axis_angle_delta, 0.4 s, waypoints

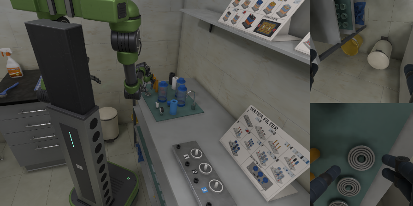R 590 -102 64, 0 0 -100, -94 33 0, 62, tips 0 -40 145, 12 39 146, -12 39 146. L 302 256 156, 40 -17 -90, -51 78 -37, 126, tips 0 75 145, 12 -74 147, -12 -74 147. Base. Camera -696 -703 883, 77 32 -56, 40 -91 4

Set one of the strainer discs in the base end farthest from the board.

right position: 0.0 0.0 -3.9; rotation: 0.41 -0.91 0.10 0.2; gripper: 6.2; thumb: 0.0 0.0 0.0; index: 0.0 0.0 0.0; middle: 0.0 0.0 0.0
left position: -0.1 0.0 0.0; rotation: 0.46 -0.89 0.02 0.1
